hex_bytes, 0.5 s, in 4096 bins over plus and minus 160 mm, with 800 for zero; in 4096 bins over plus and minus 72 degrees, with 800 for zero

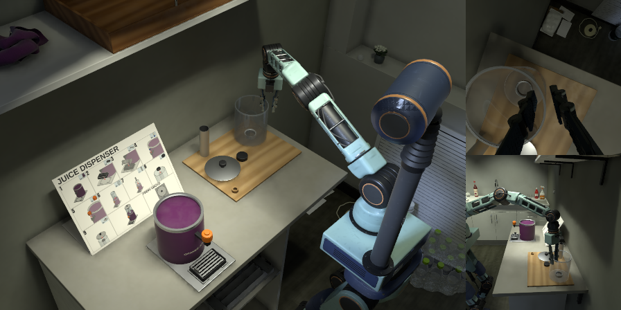R 169 1267 1663, 2 99 14, 99 0 -11, 28. Base. Camera 2245, 1 68 73, 100 -2 0

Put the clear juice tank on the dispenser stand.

7FE7F88308067F3801FFF800800800
